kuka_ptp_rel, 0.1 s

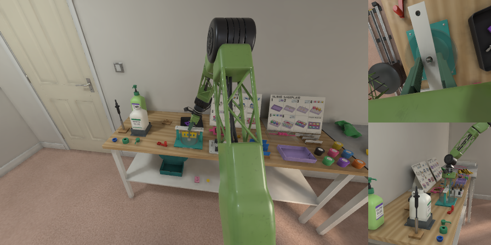R joints 9 36 107 34 38 -106, 835 -33 124, 12 33 -94, 94 -34 0, 31. Torso joints 536. Base. Head -12 33. Camera 27 176 718, 82 -17 -54, -21 -98 0

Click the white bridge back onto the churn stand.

PTP_REL {A1 0.00, A2 0.14, A3 0.15, A4 0.23, A5 -0.26, A6 -0.29}
GRIP(1.2)
